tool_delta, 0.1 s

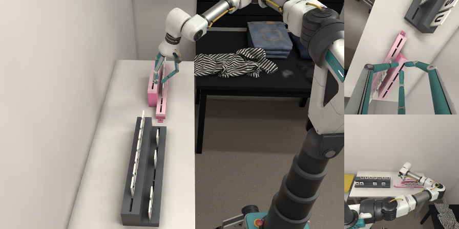R -61 881 1144, -28 96 1, -96 -28 4, 21, tips 0 -17 200, 14 9 200, -15 9 200. Base. Camera 1031, 0 69 72, 100 0 0

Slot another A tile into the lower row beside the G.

R570513491500500500499t500500500i500500500m500500500 B500500500
